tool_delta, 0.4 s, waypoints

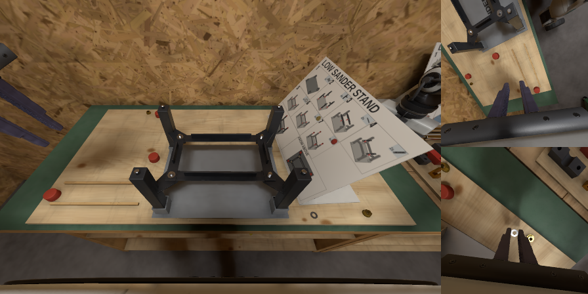R 526 446 363, 0 100 0, 50 0 -87, 18. L -339 219 221, -7 97 23, -27 21 -94, 27. Base. Head 0 50. Camera 504, 0 77 64, 100 0 0

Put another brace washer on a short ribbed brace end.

R475487348500500486497 L500500501 B500500500
